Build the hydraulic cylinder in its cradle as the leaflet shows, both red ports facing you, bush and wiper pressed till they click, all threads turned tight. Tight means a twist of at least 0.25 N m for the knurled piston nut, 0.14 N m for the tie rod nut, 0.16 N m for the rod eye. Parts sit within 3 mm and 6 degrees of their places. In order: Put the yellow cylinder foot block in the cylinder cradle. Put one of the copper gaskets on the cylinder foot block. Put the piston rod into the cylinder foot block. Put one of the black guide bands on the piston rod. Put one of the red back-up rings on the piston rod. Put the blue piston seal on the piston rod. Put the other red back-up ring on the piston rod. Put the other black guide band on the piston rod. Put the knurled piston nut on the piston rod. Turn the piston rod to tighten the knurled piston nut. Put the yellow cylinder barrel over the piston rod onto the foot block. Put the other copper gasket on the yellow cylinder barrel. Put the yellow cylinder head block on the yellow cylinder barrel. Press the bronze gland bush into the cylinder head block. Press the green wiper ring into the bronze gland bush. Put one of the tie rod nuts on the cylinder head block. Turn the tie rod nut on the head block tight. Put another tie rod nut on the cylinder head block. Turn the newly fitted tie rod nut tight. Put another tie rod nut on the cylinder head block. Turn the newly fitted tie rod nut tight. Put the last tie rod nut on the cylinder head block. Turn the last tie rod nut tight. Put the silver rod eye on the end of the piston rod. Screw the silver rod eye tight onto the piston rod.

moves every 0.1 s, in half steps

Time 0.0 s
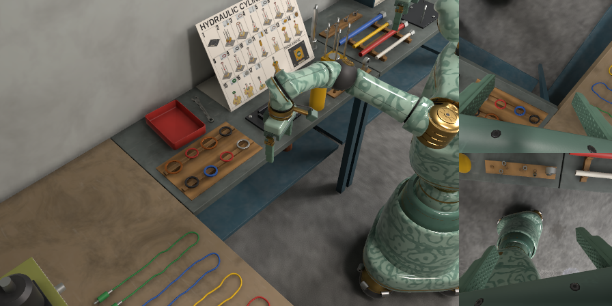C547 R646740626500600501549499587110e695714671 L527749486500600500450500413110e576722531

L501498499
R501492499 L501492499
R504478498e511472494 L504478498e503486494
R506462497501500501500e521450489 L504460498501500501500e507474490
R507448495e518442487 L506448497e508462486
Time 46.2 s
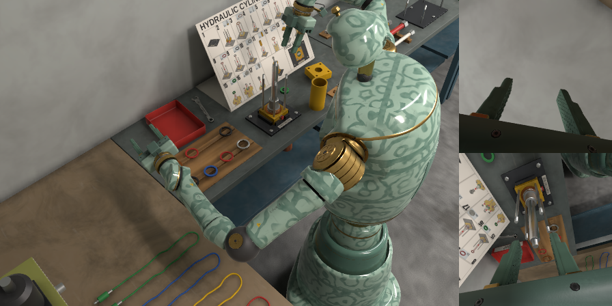C547 R543743595471594480558501418040e621720631 L423761516444500583419523445064e499764413

L538580532401508537500
L542578525401512539500
L546576515404516539500
L548574507404520539500
L550570499405526538500
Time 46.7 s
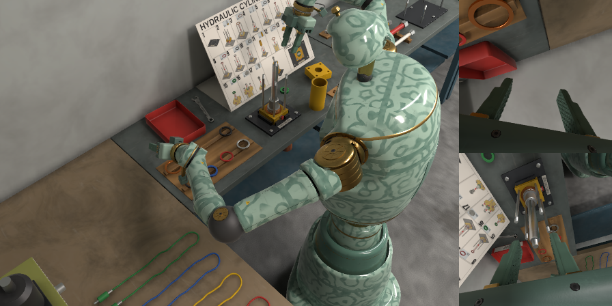C547 R543743595471594480558501418040e621720631 L434782522443549566420447471064e490745416

L549564494408528538500
L548560490408530538500
L547554484408534538500
L544546478410536539500
L543540474411538538500
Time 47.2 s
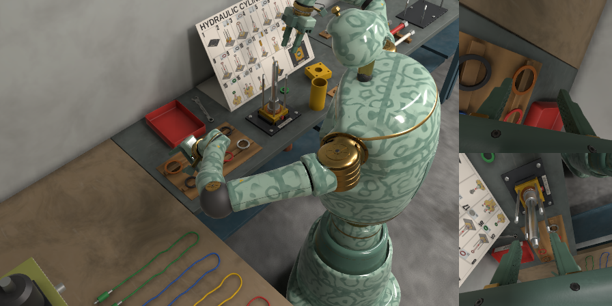C547 R543744595471594480558501418040e621720631 L446797517434569530449430550064e484738430

L541534473411540538500
L540530471412540539500e494496565
L539524473415540539500e497498565
L537520474418540536500
L532514480432534530500
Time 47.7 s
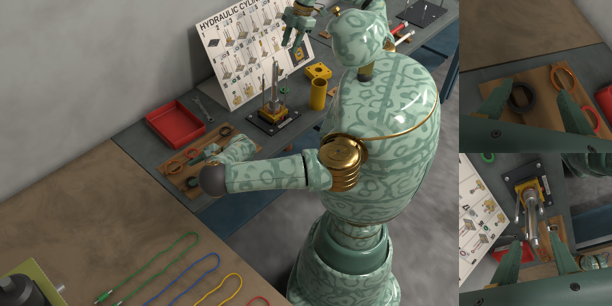C547 R543743595471594480558501418040e621720631 L456804510417556505495484599064e483737446

L523508486453524522500
L511504494475512512500
L506502500
hold
hold
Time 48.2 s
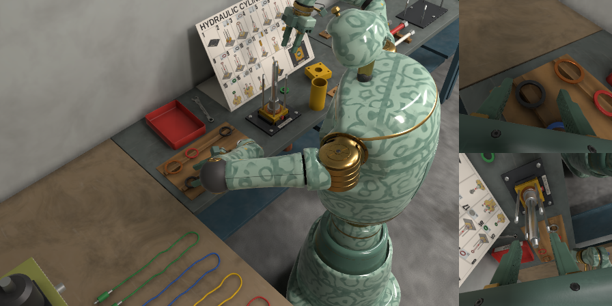C547 R543743595471594480558501418040e621720631 L458805509413550503504500600064e483739450

R509500505495522493539 L490514496503500500500
R515502511488548486500 L481526494
R522502515485566481500 L483526495501500501500
R526502519483580477500 L489518498
R528502520483586477500 L497508500
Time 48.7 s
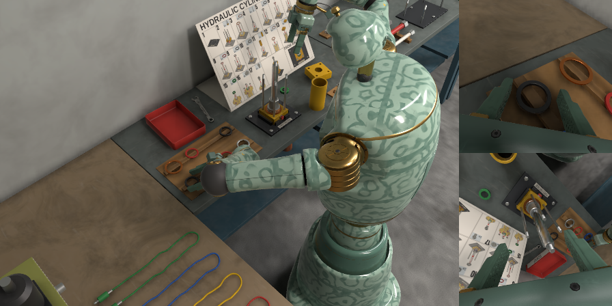C547 R548744599476596484505484401079e624721631 L455810508413549504504499600064e484741450

R528502520485588478500 L500502500500500500460
R529502521488588478500 L500500500500500500460
R528502520488588478500 L500500500500500500460
R528502520489590479500
R528502520492590482500
